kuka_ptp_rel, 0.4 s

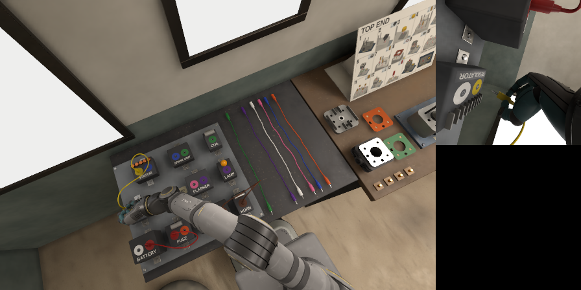R joints -28 50 6 85 -70 -39 -21, 525 427 101, 70 47 -54, -49 86 13, 2, tips 15 28 91, 16 48 92, 6 38 53. Torso joints 583. Base. Camera 282 130 901, 35 -11 -93, -45 -89 -6

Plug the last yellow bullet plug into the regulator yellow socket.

PTP_REL {A1 -0.46, A2 -0.39, A3 0.27, A4 3.22, A5 8.98, A6 -0.27, A7 -11.65}
GRIP(0.0)
